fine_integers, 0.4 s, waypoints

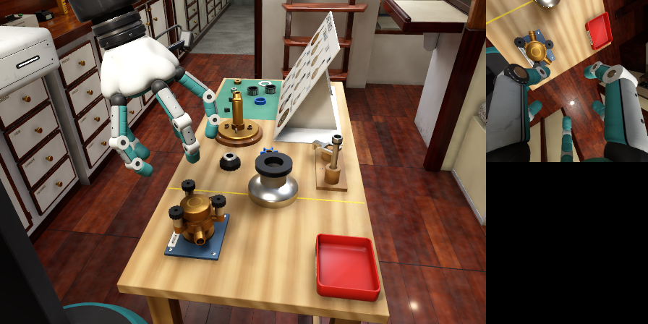R 480 16 262, 31 -3 -95, 24 -97 11, 95, tips 0 -56 147, 52 -17 147, 33 44 147, -33 44 147, -52 -17 147. Base. Camera 685 -391 529, -20 80 -56, 97 23 -2
47981,1559,26210,30069,3872,4749,9457,0,-5551,14686,5233,-1717,14678,3263,4448,14674,-3265,4449,14674,-5234,-1731,14676,0,0,0

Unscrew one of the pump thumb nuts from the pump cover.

47492,5955,23801,31522,-4241,5660,9454,0,-5599,14704,5210,-1722,14679,3242,4420,14680,-3245,4417,14680,-5212,-1714,14679,-16,-1,0
